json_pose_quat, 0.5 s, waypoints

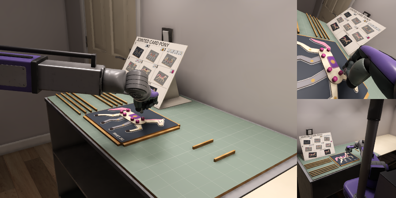R 708 -121 64, 11 28 -95, 62 73 29, 0, tips 21 45 80, 18 50 119, 6 36 88, -9 31 78, -20 32 71. Base. Camera 324 -1017 452, 39 86 -33, 91 -42 0
{"arm": {"position": [0.708, -0.121, 0.064], "rotation": [0.005, 0.336, 0.929, 0.153], "gripper": 0.000, "thumb": [0.021, 0.045, 0.080], "index": [0.018, 0.050, 0.119], "middle": [0.006, 0.036, 0.088], "ring": [-0.009, 0.031, 0.078], "little": [-0.020, 0.032, 0.071]}, "base": [0.000, 0.000, 0.000]}

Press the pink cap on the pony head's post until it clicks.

{"arm": {"position": [0.712, -0.123, 0.057], "rotation": [0.008, 0.337, 0.926, 0.172], "index": [0.018, 0.049, 0.120], "middle": [0.006, 0.036, 0.087], "little": [-0.019, 0.032, 0.071]}}
